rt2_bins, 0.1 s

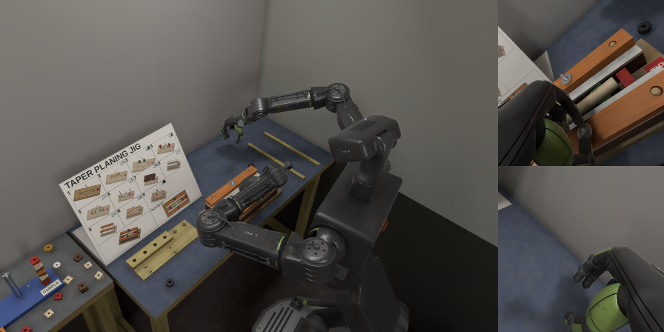R 619 -271 137, 0 0 -100, 100 -1 0, 41, tips 15 19 124, 24 75 125, 6 74 126, -10 40 66, -21 39 59. L 395 -74 84, -2 0 -100, -99 16 2, 10, tips 17 -26 107, 18 -58 109, 7 -44 67, -10 -41 60, -22 -40 54. Base. Camera -57 835 1204, 34 -64 -68, -85 -52 7

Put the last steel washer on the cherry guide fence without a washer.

0 128 128 128 128 128 128 146 128 128 128 128 128 128 128 128 128 128 128 128 128 128 128 128 128 128 128 128 128 237 128 128 128 128 128 128 128 128 128 128 128 128 128 128 128 128 128 128
